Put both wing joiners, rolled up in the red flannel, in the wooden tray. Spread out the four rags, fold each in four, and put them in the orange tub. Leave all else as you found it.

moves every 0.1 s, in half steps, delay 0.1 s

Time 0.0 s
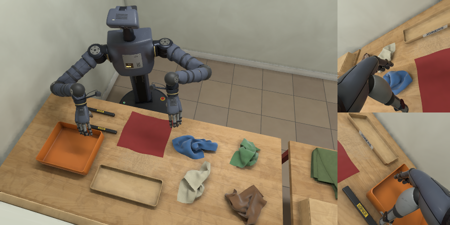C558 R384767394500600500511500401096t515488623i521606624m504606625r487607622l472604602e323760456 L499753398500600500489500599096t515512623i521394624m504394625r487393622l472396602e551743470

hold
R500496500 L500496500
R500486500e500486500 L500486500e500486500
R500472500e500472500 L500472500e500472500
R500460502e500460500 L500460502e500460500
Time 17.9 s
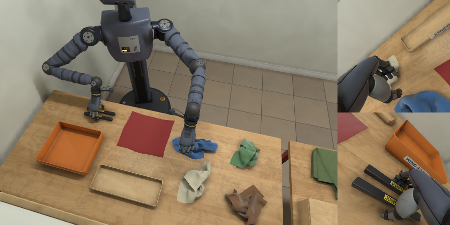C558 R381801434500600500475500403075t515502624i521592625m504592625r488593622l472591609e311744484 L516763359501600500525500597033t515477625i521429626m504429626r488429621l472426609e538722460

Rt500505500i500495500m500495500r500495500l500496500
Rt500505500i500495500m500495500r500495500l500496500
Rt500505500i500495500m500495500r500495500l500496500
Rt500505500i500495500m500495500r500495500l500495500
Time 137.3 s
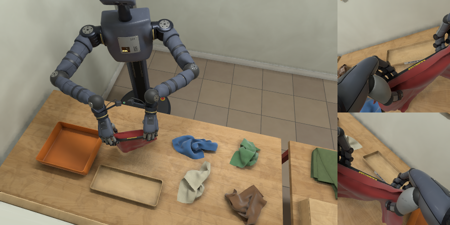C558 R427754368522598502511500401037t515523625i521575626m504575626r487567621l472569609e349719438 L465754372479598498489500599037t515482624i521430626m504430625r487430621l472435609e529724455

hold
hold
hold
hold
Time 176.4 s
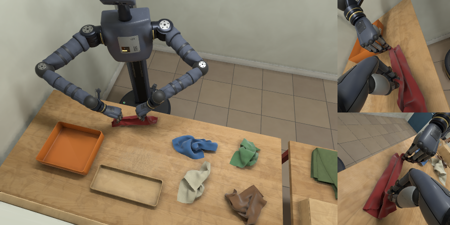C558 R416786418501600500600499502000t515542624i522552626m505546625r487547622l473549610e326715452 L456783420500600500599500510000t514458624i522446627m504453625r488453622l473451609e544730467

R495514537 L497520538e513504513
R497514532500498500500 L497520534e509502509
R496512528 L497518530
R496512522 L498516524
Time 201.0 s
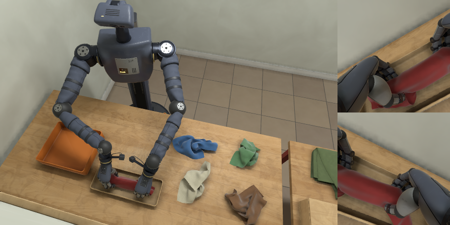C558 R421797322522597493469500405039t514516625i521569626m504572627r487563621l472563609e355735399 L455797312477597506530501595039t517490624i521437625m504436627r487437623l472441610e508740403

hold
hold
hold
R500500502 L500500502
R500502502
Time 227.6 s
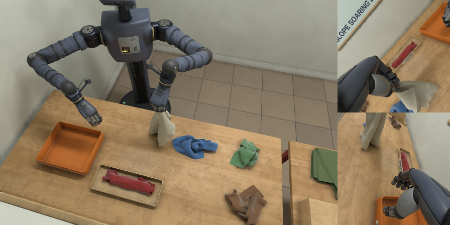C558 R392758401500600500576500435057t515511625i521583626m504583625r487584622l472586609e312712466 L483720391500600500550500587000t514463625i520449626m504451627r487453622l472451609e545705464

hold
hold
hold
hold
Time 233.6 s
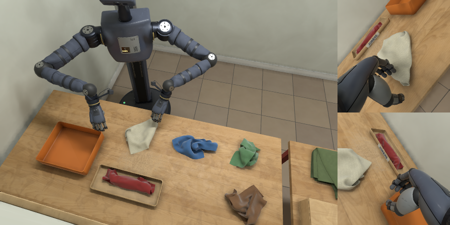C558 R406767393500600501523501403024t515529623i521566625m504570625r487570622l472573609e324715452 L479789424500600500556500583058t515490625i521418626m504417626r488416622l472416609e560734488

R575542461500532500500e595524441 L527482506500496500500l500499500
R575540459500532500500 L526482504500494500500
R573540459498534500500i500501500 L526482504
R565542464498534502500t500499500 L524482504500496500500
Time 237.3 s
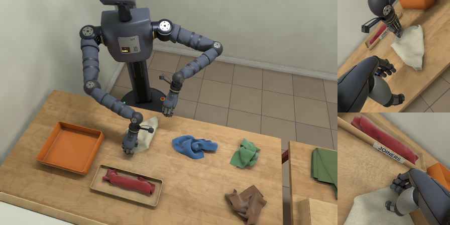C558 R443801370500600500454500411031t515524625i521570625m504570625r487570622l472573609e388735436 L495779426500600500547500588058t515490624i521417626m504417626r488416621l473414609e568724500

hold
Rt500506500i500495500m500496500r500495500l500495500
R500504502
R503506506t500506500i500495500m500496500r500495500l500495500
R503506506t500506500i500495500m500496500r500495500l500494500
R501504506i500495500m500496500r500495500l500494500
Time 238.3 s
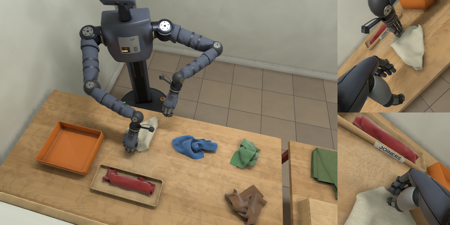C558 R444800372500600500455500411010t515534625i521558626m504560625r487558622l472559610e388735436 L495779426500600500547500588058t515490624i521417626m504417626r488416621l473414609e568724500

R503508506t500507499i500493499m500495500r500494500l501494500
R501508506t500506500i500494500m500495500r500494500l500494500
R503506506t500505500i500495500m500495500r500494500l500494500
R501508506t500507500i500494499m500495500r500495499
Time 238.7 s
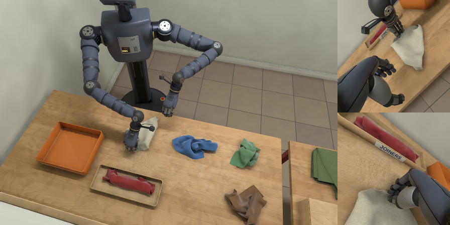C558 R445800373500600500455500411000t515539625i521553626m504554625r487551622l472552610e388735436 L495779426500600500547500588058t515490624i521417626m504417626r488416621l473414609e568724500

R500508504t500506499m500494500
Rt500502498i499496498m500493499
Rt501511497i498491497m501495498
Rt501518495i498489496m501495497
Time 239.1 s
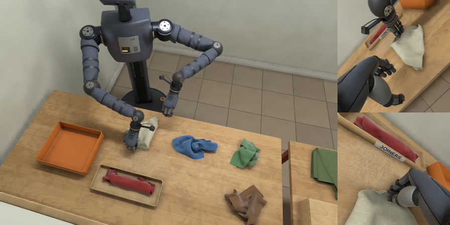C558 R445800373500600500454500411000t514538626i522552626m503550626r487547621l472549610e388735436 L495779426500600500547500588058t515490624i521417626m504417626r488416621l473414609e568724500

Rt502523493i499487495m501495497
R500508502
hold
hold
hold
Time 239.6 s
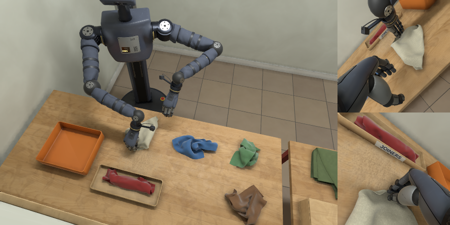C558 R445800373500600500455500411000t515541626i524553626m504551626r487547621l473549610e388735436 L495779427500600500547500588058t515490624i521417626m504417626r488416621l473414609e568724500

R500496504502498500500 L504496496503496506500
R501482506 L507492491505494512500
R501466508500496500500 L511490489505492516500
R501454510500496500500i496487495 L511488489506490520500
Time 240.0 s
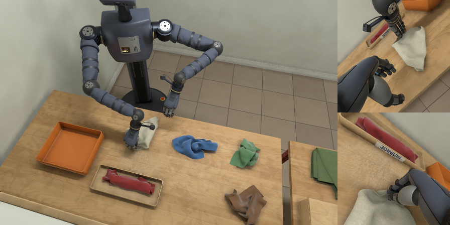C558 R445798374500600501456501410000t515541626i524552626m504549625r487547621l473549610e387735436 L496778425495600502545501589058t515490624i521417626m504417626r488416621l473414609e568724501

R501448512500496500500 L511486487506486522500
R501446512500494500500 L513486487506486522500
R501446512500494500500 L515488487506488522500
R501446512500494500500e485468491 L513488487506488524500
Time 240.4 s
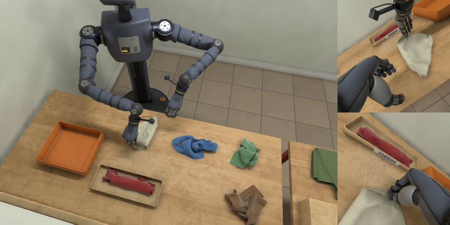C558 R446787376500600500459500409000t514541626i521553626m504549625r487547621l473549610e383730434 L498775423479598505536503593058t515490624i521417626m504417626r488416621l472414609e569723503

R499446514502494500500 L515486485508486523500
R497446514502492500500 L515486485508486521500
R497446514500490500500 L513486487506488522500
R495448514500490500500 L513488487506488524500
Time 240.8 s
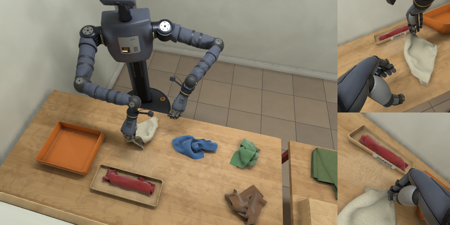C558 R446775380500600500464501407000t514541626i521553626m504549625r487547621l473549610e379724433 L500772420462592507526503597058t515490624i521417626m504417626r488416621l472414609e570722506

R493448515500490500500 L513488487506486524500
R493448515500488500500 L513488487508486521500
R493446515502488500500e478468498 L513488487508488521500
R493446515502490500500 L511488487506488524500
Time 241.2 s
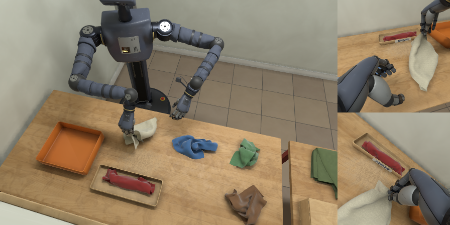C558 R444764383500600500472500404000t514541626i521553626m504549625r487547621l473549610e374720432 L503769417446584507516502599058t515490624i521417626m504417626r488416621l472414609e570722507

R493448515500490500500 L509490487504488524500
R493448517500488500500 L505494488504490524500
R491448517500488500500 L499500488502492526500
R491448517500488500500 L493502489500492526500
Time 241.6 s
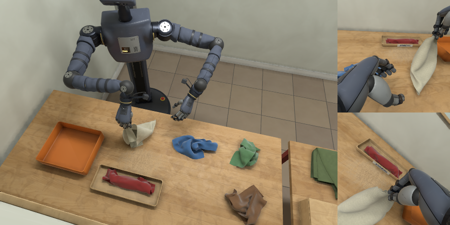C558 R443752386501600500480500402000t514541626i521553626m504549625r487547621l473549610e370713432 L504767414432573505508500600058t515490624i521417626m504417626r488416621l472414609e570724508

R493448515500488500500 L491504489500492526500
R493446513500488500500 L493502489500494526500
R491446511502488500500e484466503 L491504489500494526500
R489446507502490500500 L491504487500492526500
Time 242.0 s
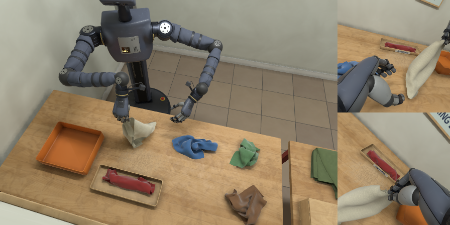C558 R441741389501600500489500401000t514541626i521553626m504549625r487547621l473549610e366709432 L502767411419558502503501600058t515490624i521417626m504417626r488416621l472414609e570728509

R486446505500490500500 L491504487500492526500
R486446503500488500500 L491502489498494526500
R486448499500488500500 L491504489498494526500
R486446497500488500500 L491504487500492526500
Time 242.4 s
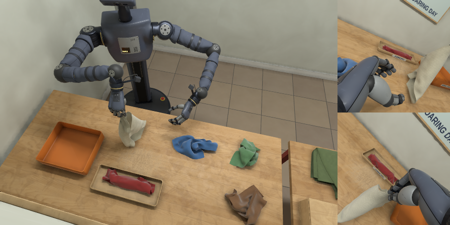C558 R438729390501600501498501400000t514541626i521553626m504549625r487547621l473549610e363702433 L499767408409541497497502600058t515490624i521417626m504417626r488416621l472414609e568735508

R486446499500488500500 L489504487500492526500
R484448499500488500500 L489504489500494526500e474554506
R484452497500490500500 L491504491500494524500e471558509
R488458499500492500500 L493504493500494520500e473552508
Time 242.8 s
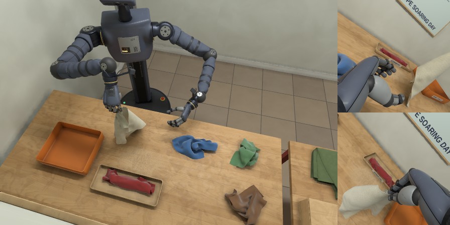C558 R435718390500600500506500400000t514541626i521553626m504549625r487547621l473549610e360697435 L497767405403523492492500600058t515490624i521417626m504417626r488416621l472414609e564745509

R492468499500494500500 L493504493499496516500e478542506
R494476499500494500500 L495502494499496512500e482530504
L498500496501498506500
R498496500
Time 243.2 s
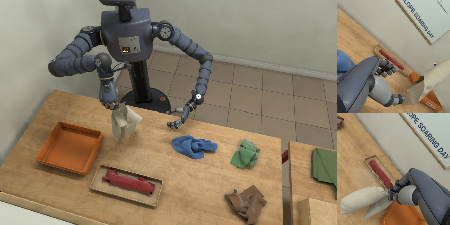C558 R434712389500600501511501401000t514541626i521553626m504549625r487547621l473549610e359694435 L496767404401512489489500599058t515490624i521417626m504417626r488416621l472414609e559754510

hold
hold
hold
hold
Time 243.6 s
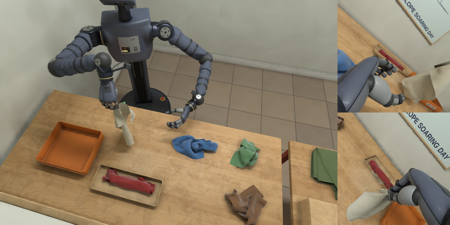C558 R433712389500600501511501401000t514541626i521553626m504549625r487547621l473549610e358694435 L496767404401512489489499599058t515490624i521417626m504417626r488416621l472414609e558754510

hold
hold
hold
hold
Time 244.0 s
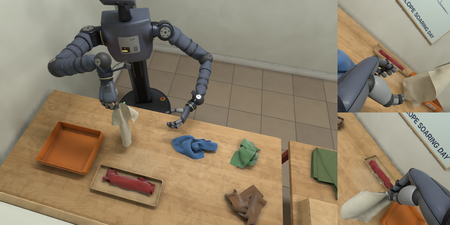C558 R433712389500600501511500401000t514541626i521553626m504549625r487547621l473549610e358694435 L496767404401512489489499599058t515490624i521417626m504417626r488416621l472414609e558754510

hold
hold
hold
hold
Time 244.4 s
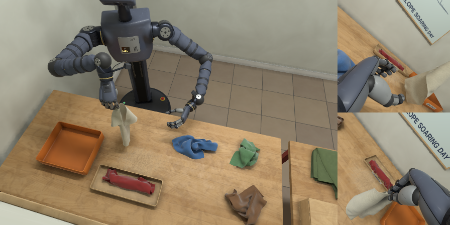C558 R433712389500600501511500401000t514541626i521553626m504549625r487547621l473549610e358694435 L496767404401512489489499599058t515490624i521417626m504417626r488416621l472414609e558754510

hold
hold
hold
hold
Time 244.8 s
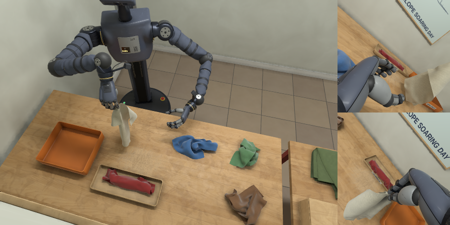C558 R433712389500600501511500401000t514541626i521553626m504549625r487547621l473549610e358694435 L496767404401512489489499599058t515490624i521417626m504417626r488416621l472414609e558754510

hold
hold
hold
hold
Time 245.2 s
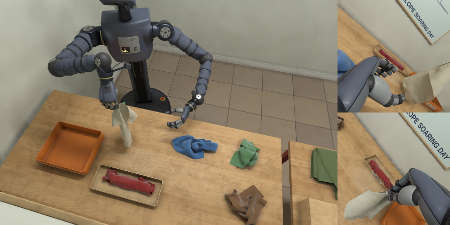C558 R433712389500600501511500401000t514541626i521553626m504549625r487547621l473549610e358694435 L496767404401512489489499599058t515490624i521417626m504417626r488416621l472414609e558754510

hold
hold
hold
hold
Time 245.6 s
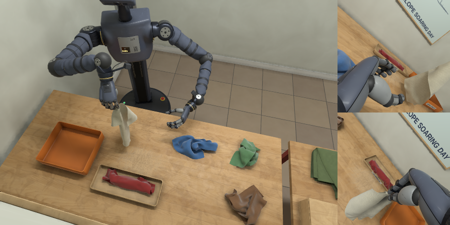C558 R433712389500600501511500401000t514541626i521553626m504549625r487547621l473549610e358694435 L496767404401512489489499599058t515490624i521417626m504417626r488416621l472414609e558754510

hold
hold
hold
hold
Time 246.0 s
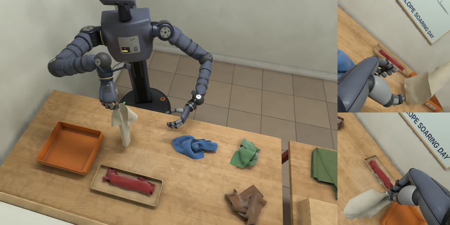C558 R433712389500600501511500401000t514541626i521553626m504549625r487547621l473549610e358694435 L496767404401512489489499599058t515490624i521417626m504417626r488416621l472414609e558754510

hold
hold
hold
hold
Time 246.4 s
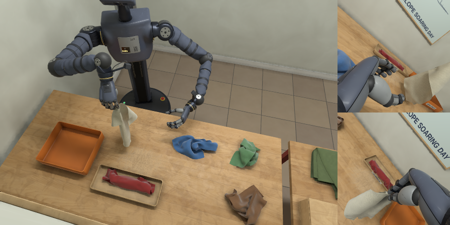C558 R433712389500600501511500401000t514541626i521553626m504549625r487547621l473549610e358694435 L496767404401512489489499599058t515490624i521417626m504417626r488416621l472414609e558754510

hold
hold
R500500502500494500500 L496498500500502500500t500495500i500505500m500505500r500505500l500506500
R500500502500486500500 L490496499t500493500i500507500m500508500r500508500l500507500e494510497
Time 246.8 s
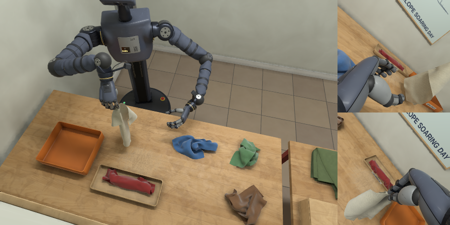C558 R433712389500600501512500401000t514541626i521553626m504549625r487547621l473549610e358694435 L496767404401512489489499599058t515490625i521417626m504417626r488416621l472414609e558754510

R502500502500478500500 L486494497500504500500t500495500i500502500m500501500r500506500e489514493
R502500502500474500500 L484492495500506500500i500503500m500503500r500502500l500503500
R502500502500470500500 L486490495500506500500t500496500i500505500m500506500r500505500l500504500
R502502502500470500500 L484490495500506500500m500505500l500504500
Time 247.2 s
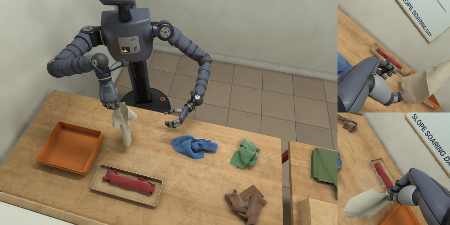C558 R434712390500600500528500404000t514541626i521553626m504548625r487547621l473549610e357695436 L493766403401512493493499600047t515484625i521423626m504422626r488423621l472422609e557756508

R502502502500470500500 L484490495498506500500t500496500m499504500
R502500502500470498500 L482490496500506500500t500497499i500503499r500501500
R504500502500468498500 L482490496500506500500t500491498i500505499m500503499
R504502504500468500500 L484490495500508500500t500499500i500499500m500500499
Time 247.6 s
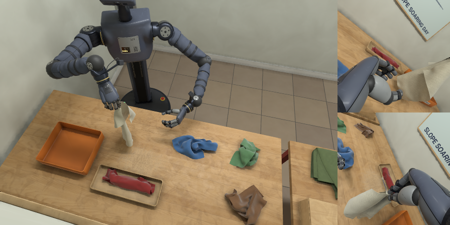C558 R435712390500600500549500413000t513541626i521553626m504548625r487547621l473549610e354698436 L489763402401512497497500600036t515479624i521429625m504428626r488427621l472425609e556755505

R502500504500470500500 L484492495500508500500i500498501
R502502502500470500500 L484490495500506500500m500499500
R502502502500470500500 L482490496500506500500
R502500504500468500500e498506500 L482490496500506500500
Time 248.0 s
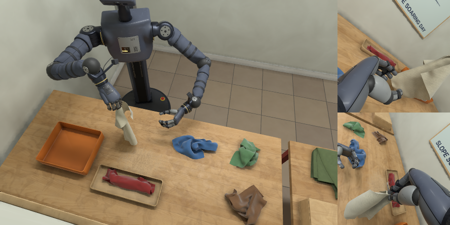C558 R435713391500600500568500427000t514541626i521553626m504548625r487547621l473549610e353701436 L485761401401512502502500600036t515478624i521427626m504428625r488427621l472425609e555755502

R504500504500468500500 L482492496500506500500
R502500502500470500500 L484490495500506500500
R504502502500470498500 L484490495500506500500
R504502502500470498500 L484490495500506500500
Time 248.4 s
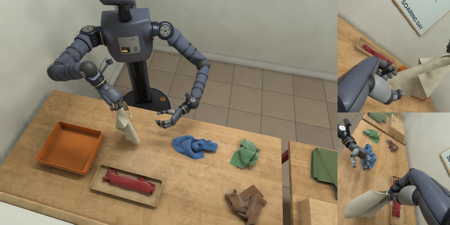C558 R436713391500600500583500444000t514541626i521553626m504548625r487547621l473549610e354702436 L482760400401512507507500600036t515479624i521427626m504428625r488427621l472425609e554755498

R502502504500468500500 L482490496500506500500
R502500504500468500500 L482490496498506500500
R504500504500470500500 L484490495498506500500
R504500502500470502500 L484492495500506498500
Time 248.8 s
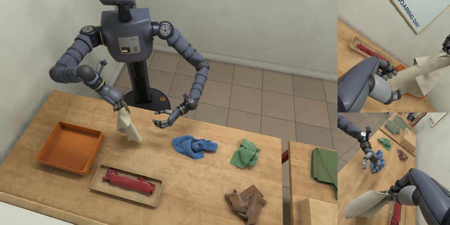C558 R437713392500600500594500465000t514541626i521553626m504548625r487547621l473549610e355704435 L478757400401512512512500599036t515479624i521427626m504428625r488427621l472425609e552755495

R502500502500470500500 L482490496500506498500
R502500504500470500500 L482490496500508500500
R502502504500470500500 L482490496500508500500
R502502502500468500500 L484490495500506500500
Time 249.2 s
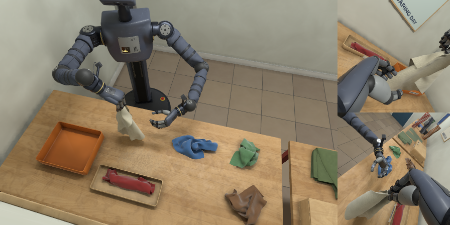C558 R437713392500600500599500487000t514541626i521553626m504548625r487547621l473549610e359705434 L474755399402512517517500599036t515479624i521427626m504428625r488427621l472425609e550755491

R504500502500468500500e522494496 L484490495500506500500
R504500504500470500500 L484490495500506500500
R502500504500472500500 L484492495500506500500
R502500502500476500500 L486494497500504500500
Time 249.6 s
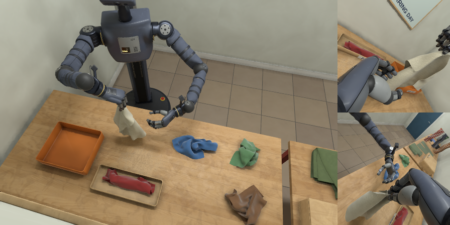C558 R438713393500600500599500511000t514541626i521553626m504548625r487547621l473549610e364704433 L470754398403512521522500598036t515479624i521427626m504428625r488427621l472425609e548754487

R502500500500482500500 L488494497500504500500
R500500500500488502500 L492494499
R500500502500492502500
R500500502
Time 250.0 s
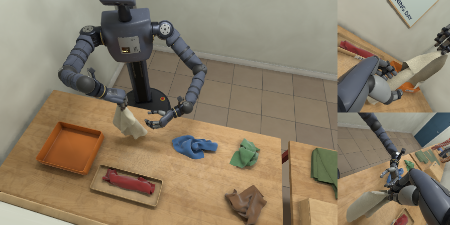C558 R438713393500600500597500523000t513541626i521553626m504548625r487547621l473549610e368703432 L468752397404512524524500597036t515479624i521427626m504428625r488427621l472425609e547754485

hold
hold
hold
hold
